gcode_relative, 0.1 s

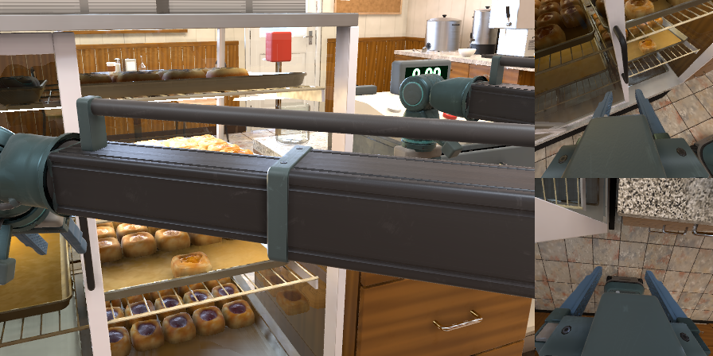R 761 60 931, 0 0 -100, 0 -100 0, 80. L 716 691 1000, 67 -22 -71, -31 -95 0, 42. Camera 12 671 1312, 88 -36 -31, -38 -93 0

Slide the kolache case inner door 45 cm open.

T2 G91 G1 X-2.4 Y0.8 Z-0.1
